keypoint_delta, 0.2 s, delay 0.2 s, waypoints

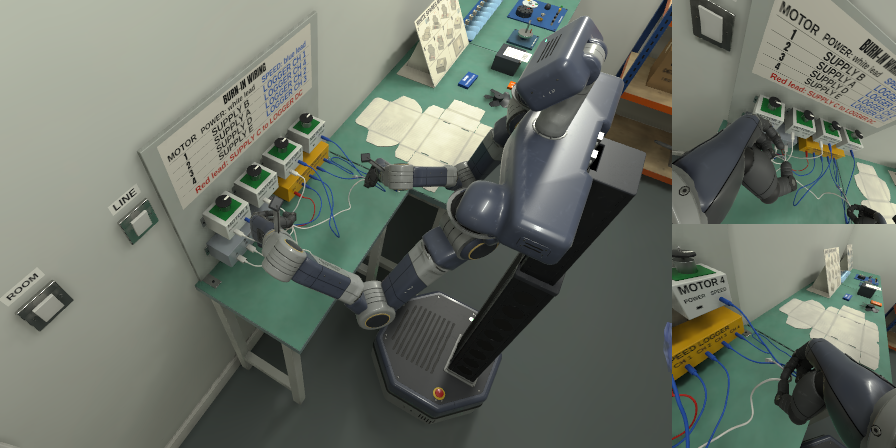R 123 1048 931, -45 88 13, 28 0 96, 0, tips 18 38 107, 19 51 108, 7 45 63, -10 43 56, -22 42 51. L -112 846 643, 37 49 79, 93 -26 -27, 11, tips 17 -29 106, 17 -65 108, 7 -44 74, -10 -40 66, -22 -39 60. Base. Camera 1216, 2 81 59, 100 -2 0

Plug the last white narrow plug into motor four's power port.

R501492500499500496502500504t501513492i503489493m500499501r500500500l501499501 L500500500504499499496501501t500500500i500500500m500500499r500500500l500500500 B500500500
